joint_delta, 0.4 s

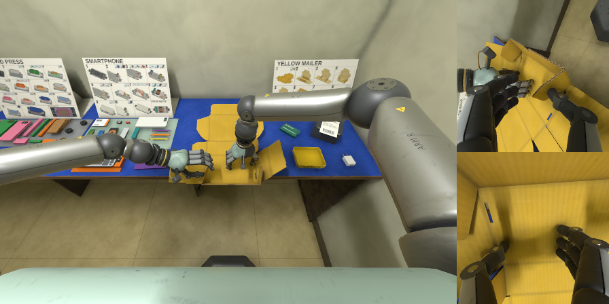R joints 91 15 -111 86 -67 -1 70, 549 -54 21, 6 2 -100, -2 100 2, 79, tips 0 -50 145, 23 48 146, 0 47 147, -23 48 147. L joints 77 61 -104 113 -24 16 65, 475 91 90, 10 -80 -59, -22 56 -80, 48, tips 0 34 145, 23 -32 147, 0 -32 147, -23 -32 147. Torso joints 723. Base. Head 0 52. Camera 127 2 643, 61 0 -79, 0 -100 0

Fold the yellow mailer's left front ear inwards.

R492503496502511490498499t500502501i500503501m500500500r500501500 L529391497448383529582506t500506501i500499500m500499500r500499500 B500500500
